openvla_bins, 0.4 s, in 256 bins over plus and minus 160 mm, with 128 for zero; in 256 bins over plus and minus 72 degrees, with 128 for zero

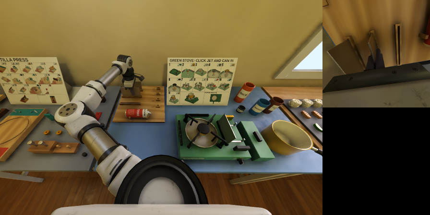R -196 -103 751, 0 64 77, -1 77 -64, 2. Base. Head 0 50. Camera 566, 0 -64 -77

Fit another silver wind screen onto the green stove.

178 129 94 128 127 129 1 128 128 128 128 128
